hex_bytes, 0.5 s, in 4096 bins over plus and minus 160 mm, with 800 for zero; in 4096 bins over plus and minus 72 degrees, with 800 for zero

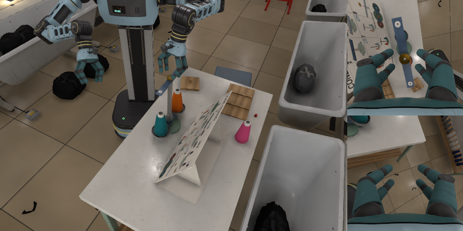R -341 691 821, 16 76 -63, -70 -36 -62, 50, tips 18 -33 131, 19 33 131, -19 33 131, -19 -33 131. L 5 601 776, -20 96 -21, -78 -2 63, 45, tips 19 31 131, 19 -31 131, -19 -31 131, -19 31 131. Base. Camera 942, 2 74 67, 100 -3 0

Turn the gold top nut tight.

7FD8038018008008008D78008008008008008008008008008008008007F380D8488216A17C496D800800800800800800800800800800800800800800800
